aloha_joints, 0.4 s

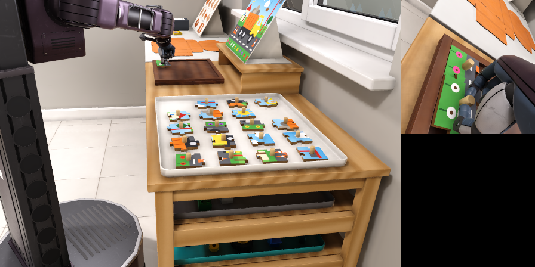R joints 76 -8 -93 49 63 -45 29, 594 183 769, 1 1 -100, 79 61 1, 2, tips 15 27 90, 16 48 92, 6 37 55, -8 35 49, -18 35 44. Torso joints 558. Base. Camera -346 -1038 1161, 63 65 -43, 73 -69 2
[1.331, -0.142, -1.631, 0.851, 1.099, -0.792, 0.504, 0.03, 0.015, 0.027, 0.090, 0.016, 0.048, 0.092, 0.006, 0.037, 0.055, -0.008, 0.035, 0.049, -0.018, 0.035, 0.044, 0.558, 0.000, 0.000, 0.000]

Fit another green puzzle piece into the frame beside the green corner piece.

[1.320, -0.143, -1.634, 0.843, 1.093, -0.783, 0.502, 0.04, 0.015, 0.026, 0.090, 0.016, 0.049, 0.092, 0.006, 0.037, 0.055, -0.008, 0.036, 0.048, -0.018, 0.035, 0.044, 0.558, 0.000, 0.000, 0.000]
